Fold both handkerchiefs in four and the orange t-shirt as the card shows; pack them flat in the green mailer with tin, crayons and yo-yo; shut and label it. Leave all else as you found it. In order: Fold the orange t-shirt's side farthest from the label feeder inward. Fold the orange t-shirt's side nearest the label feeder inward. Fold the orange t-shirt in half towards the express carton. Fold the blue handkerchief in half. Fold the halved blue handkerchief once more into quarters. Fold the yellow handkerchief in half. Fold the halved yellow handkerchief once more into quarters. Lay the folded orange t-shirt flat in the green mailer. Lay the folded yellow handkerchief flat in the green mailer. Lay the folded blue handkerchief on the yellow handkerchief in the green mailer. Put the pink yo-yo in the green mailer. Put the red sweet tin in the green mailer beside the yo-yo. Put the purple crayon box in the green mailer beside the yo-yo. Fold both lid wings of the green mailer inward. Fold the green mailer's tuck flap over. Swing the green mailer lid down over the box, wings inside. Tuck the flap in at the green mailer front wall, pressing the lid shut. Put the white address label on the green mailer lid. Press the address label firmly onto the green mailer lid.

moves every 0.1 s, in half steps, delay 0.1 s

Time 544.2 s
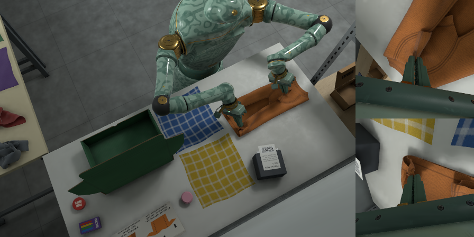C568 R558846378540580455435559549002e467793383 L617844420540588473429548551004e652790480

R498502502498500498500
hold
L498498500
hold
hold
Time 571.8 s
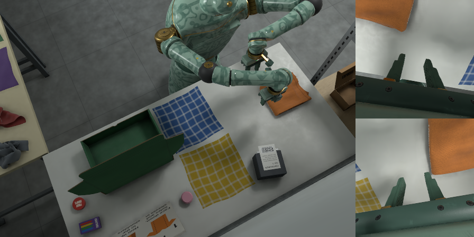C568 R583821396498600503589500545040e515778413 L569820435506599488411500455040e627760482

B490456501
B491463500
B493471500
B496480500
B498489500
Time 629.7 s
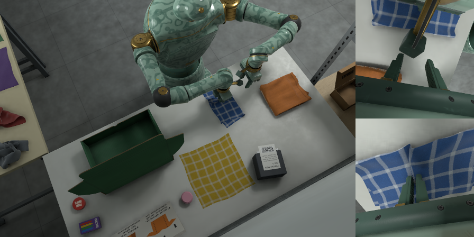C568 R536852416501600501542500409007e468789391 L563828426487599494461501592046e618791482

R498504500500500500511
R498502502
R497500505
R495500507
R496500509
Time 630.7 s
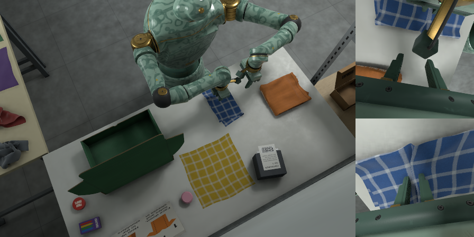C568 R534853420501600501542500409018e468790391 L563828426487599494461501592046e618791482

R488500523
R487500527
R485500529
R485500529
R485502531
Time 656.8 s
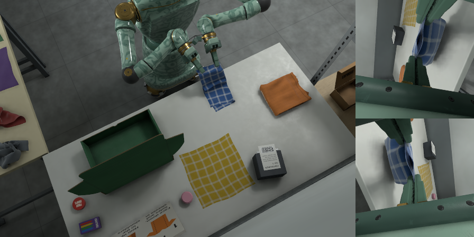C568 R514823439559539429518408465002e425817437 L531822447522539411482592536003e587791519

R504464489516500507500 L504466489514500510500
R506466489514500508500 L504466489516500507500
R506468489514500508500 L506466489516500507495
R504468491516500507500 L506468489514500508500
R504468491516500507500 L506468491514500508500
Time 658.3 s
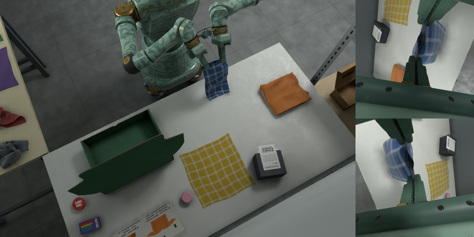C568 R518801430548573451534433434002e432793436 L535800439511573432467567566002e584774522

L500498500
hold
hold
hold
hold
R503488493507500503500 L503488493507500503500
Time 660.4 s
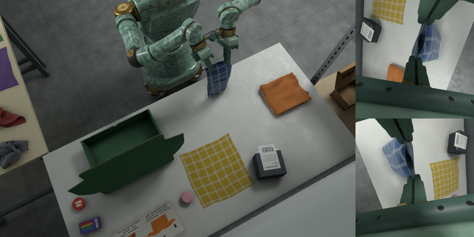C568 R522793424541585466539450423002e439784439 L538791432503585447461550577002e578769517

hold
hold
hold
hold
hold
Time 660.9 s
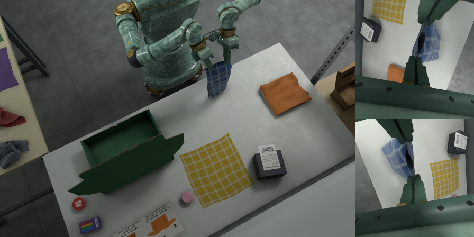C568 R522793424541585466539450423002e439784439 L538791432503585447461550577002e578769517

hold
hold
R511490482502500502500 L511490480502500500500
R519482462 L521482460504500501500
R523484457502502502500 L523484457505500503500
R519488462502502502500 L518488464
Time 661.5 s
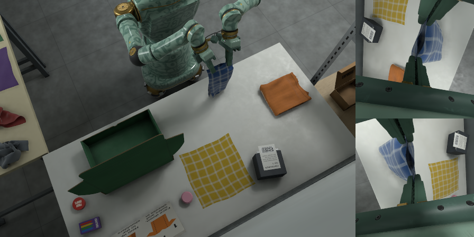C568 R524791419540586467540452422002e442783440 L540790427502586449461548579002e575769514

R515490471502500502500 L515490471
R511496474 L513496473
R512500477 L512500475500500500500
R511502480 L511502480
R508502486 L506502487
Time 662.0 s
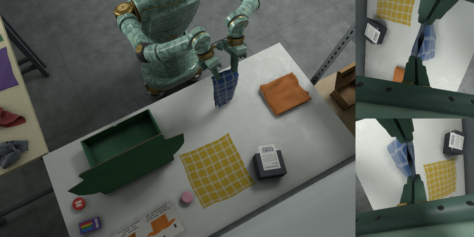C568 R528790411539587469540454421002e449781443 L545788419502586450461547579002e569770508

R502502491 L505502493
R500506500498500498500 L500506500498500498500
R497508507495500497500 L495510507
R492510514 L492512514496498499500
R491514518498500498500 L491512518496500499500
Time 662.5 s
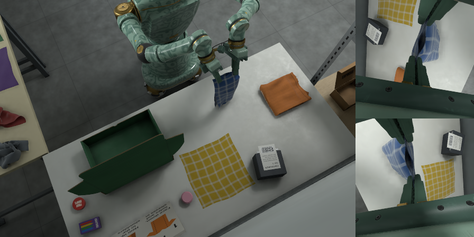C568 R529792409540586467539451422002e449783443 L546790417502586449461548579002e569772508

R490516522496500499500 L490514522498500498500
R488514525496500499500 L488516525498500498500
R486514525498500498500 L487514527495500497500e522496520
R487514529498500498500 L485514529e520496521
R485514531496500499500 L485514531498500498500
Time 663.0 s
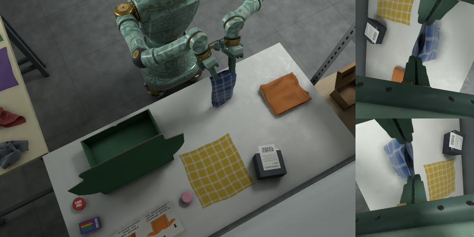C568 R526796414541584464538448424002e443787439 L543794423505583445462552576002e575773512

R483514532496500499500e480518491 L485514531498500498500
R483516532498500498500 L483516532498500498500
R485516529498500498500 L483516532498500498500
R483514532498498498500 L483514532498500498500
R484514533498498498500 L483514532498502498500
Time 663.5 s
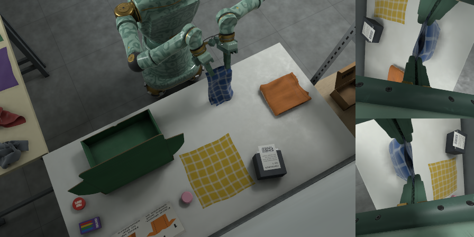C568 R522800422543581460537444426002e437791437 L539799431506581442462555574002e580773517

R485516531 L483516532
R485516531498500500500 L486516533498500500500
R483514532 L484514533
R484512533498500498500 L483514532498500498500
R485514531 L483514530
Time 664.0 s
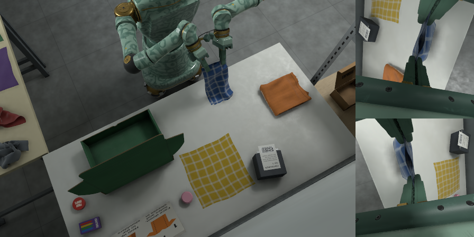C568 R518805431544580459537442427002e432793436 L535803440506580440463557573002e584774521

R485514529 L485514529
R485512529 L485512529
R485512529 L485512529
R485512529502500502500 L485512529502500500500
R485512529 L485512529504500501500
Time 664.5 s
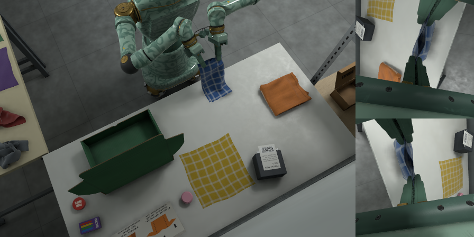C568 R514809439544579458536442428002e429792435 L530807447507579439464558573002e585773523

R487512527502500502500 L487512529
R489512526 L489512526
R490512522502500502500e500504500 L490512522502500502500
R491514518504500501500 L491512518
R492516514507500503500 L492516514507500503500
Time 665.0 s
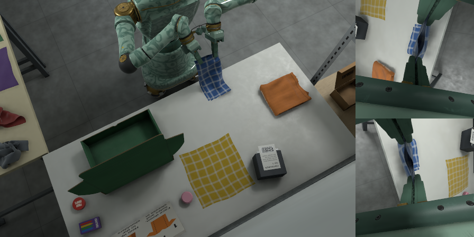C568 R510812446543581460537443426002e428791435 L527811455506581441463556574002e586772525

R494516511509500506500 L492516512511500506500
R496518509513500506500 L494518509513500506500
R496520509513500506500 L496518509513500506500
R495522507513500506500 L497520507513500506500
R499520504511500506500 L497520505511500506500
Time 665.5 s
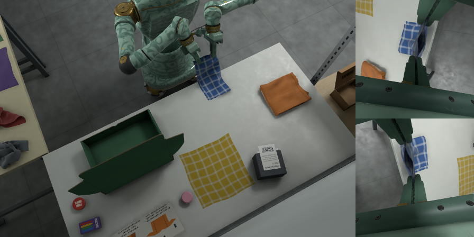C568 R509817449540586468539452421002e427793435 L525816457502586449461548579002e586774524

L498512502
R498502502 L498504502502500502500
R498498502
hold
hold
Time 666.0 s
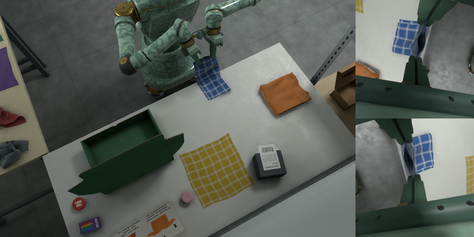C568 R509820450537589472541457419002e427794435 L525819458500589454459542581002e586775523

R496512509 L498510509
R493524516 L493522516
R493526516 L493526516
R494522511 L494524511
R496518509 L496518509
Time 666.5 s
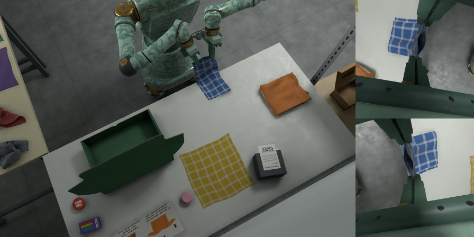C568 R507825452537588472540457419002e427796435 L524824460500589454459542581002e587777523

R497516505502500502500 L497514505
R500512500507500503500 L500512500507500503500
R503508493511500506500 L503508495511500506500
R506504489513500506500 L506504489514500508500
R509504484513500506500 L509504484514500508500
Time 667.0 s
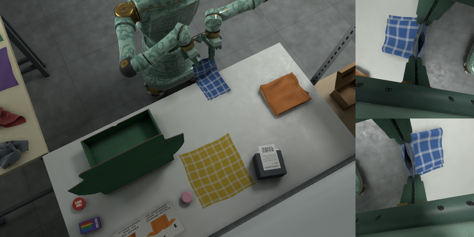C568 R507829452534591478542464417002e427799435 L524827460497591459458536583002e587779523

R511504480514500508500e513512502 L511504480511500506500
R510504478514500508500 L512502475511500506500
R512504475511500506500 L512502475513500506500
R512504475511500506500 L510504476513500506500
R512506475513500506500 L512506475511500506500
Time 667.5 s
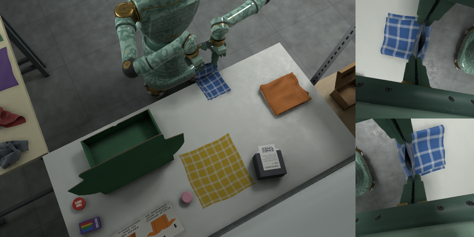C568 R511830446528595489544477413002e429801435 L527828454492595471457523587002e586782520

R513508473513500506500 L513508473512500508500
R515508471513500506500 L515508473514500508500
R515508469513500506500 L517510470513500506500
R513510469512500508500 L515510469513500506500
R513512471512500508500 L515512471511498506500
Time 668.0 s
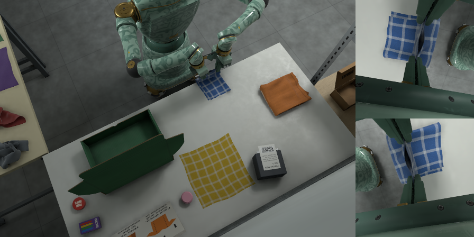C568 R515833437522597502545492411002e434802436 L531831446485597483456509589002e582785515

R513514473511502506500 L513514473511498506500
R514516475511502504500 L514516475511500506500
R512518475509500504500 L512518475509500504500
R512520475509500504500 L512520477509500504500
R511520480509500504500 L511520480511500506500
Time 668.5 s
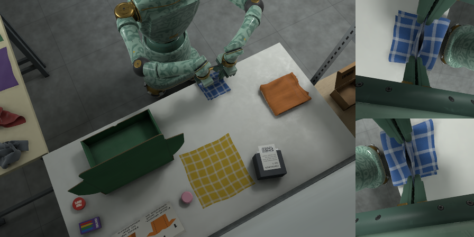C568 R519837430517598513545504411002e441803438 L535836438480598494455496589002e577789509

R509522482509500506500 L509522480511500506500
R507522484509500506500 L509522482509500504500
R508522486509500504500 L508522486507500503500
R506522489507500503500 L506522489507500503500
R504522489507500503500 L504520491507500503500
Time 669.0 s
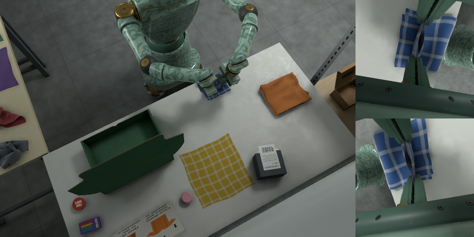C568 R521844425512597522545515412002e449804441 L538843433475597503456486589002e570793503

R503512493 L501512496
R500502500 L502504498
L500498500
hold
hold
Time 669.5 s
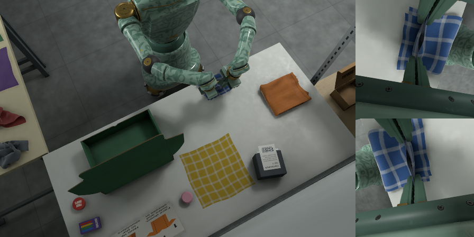C568 R522846424511596524545517412002e452805443 L538845432474596506456483588002e567795500

R504504499 L502502502
R506508499 L506508501
R506510501 L508510501
R506510499 L506510501
R506510499 L506510501502500500500
